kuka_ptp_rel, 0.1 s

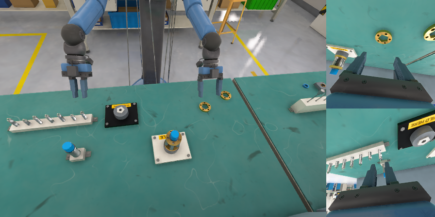R joints 2 -1 89 7 -49 -12, 565 -215 125, 63 7 -77, -11 99 0, 26. L joints 19 -14 97 4 -46 -6, 458 338 98, 59 16 -79, -26 97 0, 78. Torso joints 845. Camera 939 123 629, -57 1 -82, -8 99 7

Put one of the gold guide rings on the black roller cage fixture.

; hold
